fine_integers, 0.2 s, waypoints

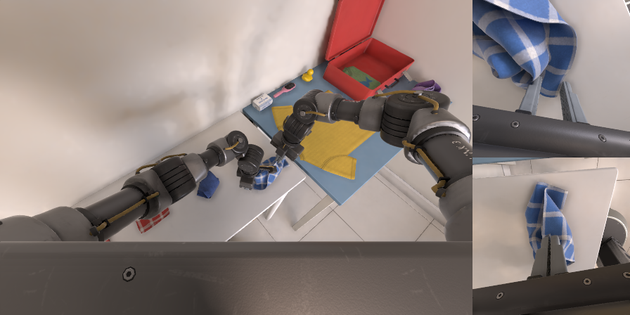R 528 -172 846, -4 14 -99, -69 -72 -7, 2. L 454 -48 773, 0 0 -100, -97 26 0, 29. Base. Head 0 60. Camera 116 0 1571, 50 0 -87, 0 -100 0
52807,-17196,84599,-28109,11208,1314,166,45426,-4818,77319,-19091,24924,-14,2918,0,0,0,-4,10463

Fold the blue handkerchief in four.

52848,-17205,84585,-28103,11216,1321,0,45340,-4709,77000,-19109,24926,4,2753,0,0,-6,2,10461
